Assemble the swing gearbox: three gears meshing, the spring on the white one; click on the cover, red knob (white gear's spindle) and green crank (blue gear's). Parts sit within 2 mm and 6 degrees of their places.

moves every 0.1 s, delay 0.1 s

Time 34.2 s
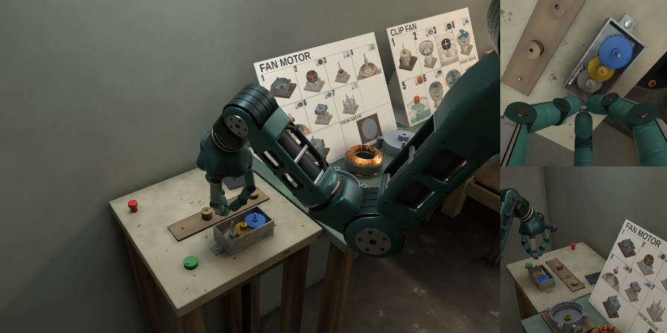C535 R487627397499600501563501422008t500487652i511506652m490506652e546610366

R502513499
R500513500
R500513500
R500513500
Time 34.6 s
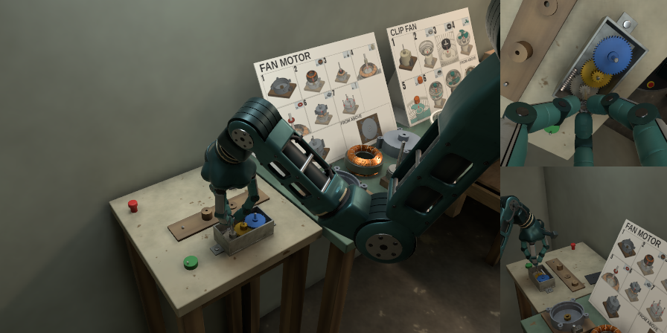C535 R488633396500600500564500423008t500487652i511506652m490506652e551612365

R500512500
R500512500
R500512500
R500509500
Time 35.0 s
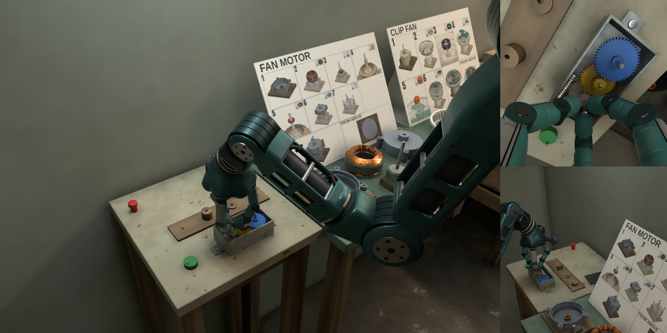C535 R488638396500600500564500423008t500487652i511506652m490506652e553612364

R500506500
R500503500
hold
hold
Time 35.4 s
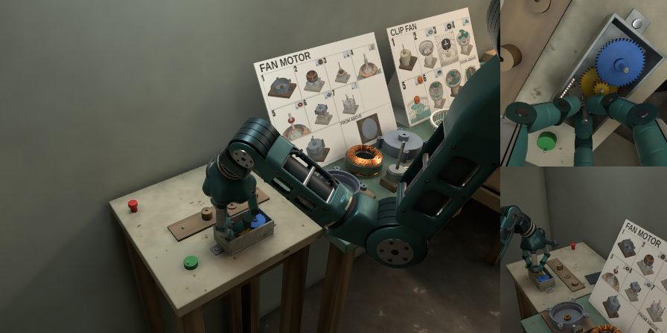C535 R488641396500600500564500423008t500487652i511506652m490506652e555613363

Ri498498499m502498499
Rt500501500i499499500m501499500
Rt500499500i501500500m499500500
Rt500498500i501501500m499501500
Rt500498500i502501500m498501500
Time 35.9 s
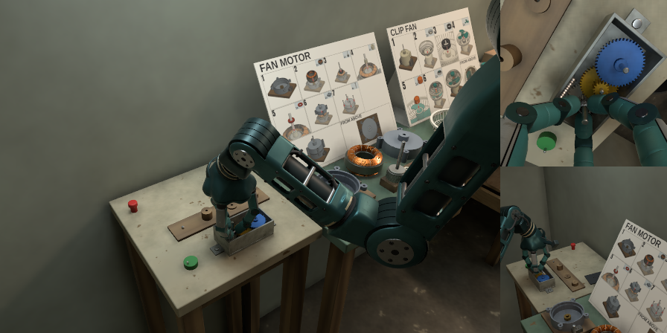C535 R488641396500600500564500423010t500487652i512507653m489506653e555613363

Rt500497500i502501500
Rt500499500m498501500
hold
R500499500m498501500
R500494500
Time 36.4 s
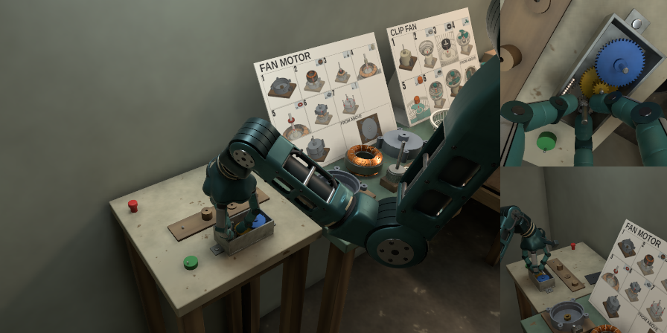C535 R488641396500600500564500423014t500484652i514508652m488507652e555613363

R500488500
R500485500t500499500i501500500m499501500
R500486500
R500492500
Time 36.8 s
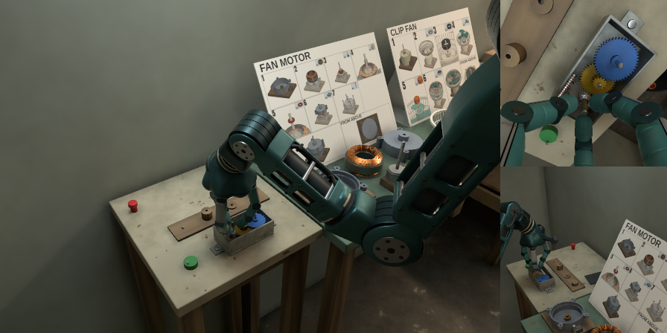C535 R488636396500600500564500423016t500484652i514508652m486508652e553612364

Rt500499500
hold
Rt500499501
R500499500t500497501i503502500m497502500
R500497502500502500500t500492500i507504500m493504500
R500496505500505501500t500493500
